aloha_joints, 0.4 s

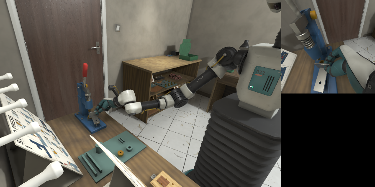R joints 26 29 69 -19 -56 124, 586 -580 75, 74 -12 -66, -21 -98 -6, 0, tips 14 39 124, 22 52 124, 7 54 126, -10 43 56, -22 42 51. Torso joints 292. Base. Camera 845 147 559, -56 -71 -42, -80 60 7
[0.453, 0.498, 1.197, -0.334, -0.983, 2.168, 0.00, 0.014, 0.039, 0.124, 0.022, 0.052, 0.124, 0.007, 0.054, 0.126, -0.010, 0.043, 0.056, -0.022, 0.042, 0.051, 0.292, 0.000, 0.000, 0.000]

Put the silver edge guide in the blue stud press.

[0.449, 0.494, 1.171, -0.335, -0.948, 2.179, 0.00, 0.018, 0.066, 0.111, 0.021, 0.042, 0.120, 0.005, 0.039, 0.117, -0.010, 0.043, 0.056, -0.021, 0.041, 0.051, 0.292, 0.000, 0.000, 0.000]
